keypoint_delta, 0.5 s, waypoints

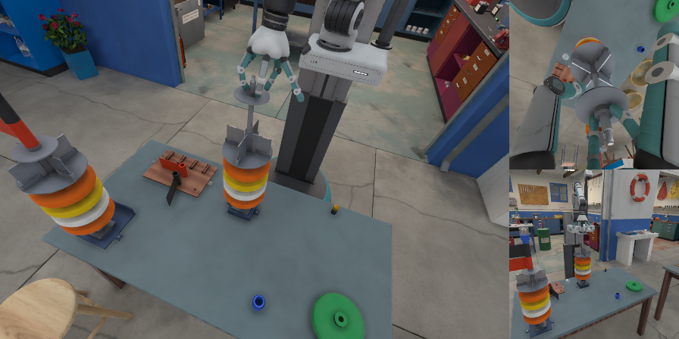R 41 334 611, -14 98 -13, -68 -19 -71, 52, tips 0 -34 146, 113 -36 129, 21 28 147, -20 27 147, -111 -36 131. Base. Camera 913, 6 74 67, 100 -8 0

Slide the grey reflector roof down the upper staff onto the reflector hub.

R514583516461496457485482482t500500500i500500500m486499496r515497495l498499499 B500500500
